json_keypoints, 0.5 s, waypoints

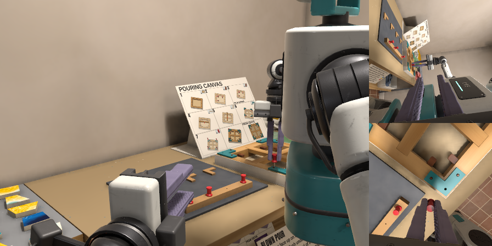R 195 -409 96, 0 13 -99, -100 1 0, 15. L 269 227 251, 0 -100 0, 1 0 100, 30. Base. Camera 104 704 458, 31 -92 -23, -95 -32 -2
{"right": {"points": [194.4, -423.8, 215.5, 212.1, -409.0, 96.5, 177.5, -408.5, 96.4]}, "left": {"points": [269.6, 346.9, 250.1, 269.7, 227.0, 275.7, 269.1, 226.8, 225.5]}, "base": [0.0, 0.0, 0.000]}

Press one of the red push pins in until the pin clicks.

{"right": {"points": [162.7, -445.4, 202.2, 172.3, -430.9, 83.0, 152.0, -430.7, 83.1]}, "left": {"points": [270.0, 346.8, 249.7, 269.9, 227.0, 275.5, 269.3, 226.7, 225.4]}}
